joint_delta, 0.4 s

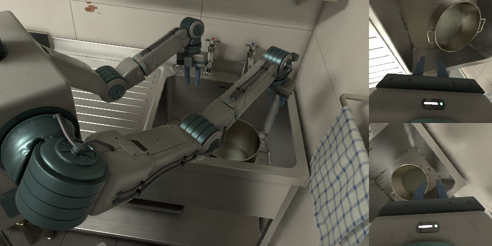R joints 59 -13 46 -11 -82 -1, 856 -88 488, 39 -1 -92, 17 -98 8, 28. L joints 47 2 64 17 -115 36, 714 205 436, -8 -25 -96, 52 -83 18, 28. Torso joints 917. Camera 22 -548 1197, 48 54 -69, 79 -61 7

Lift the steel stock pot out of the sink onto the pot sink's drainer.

R500500501500499500500 L555475370482492631500
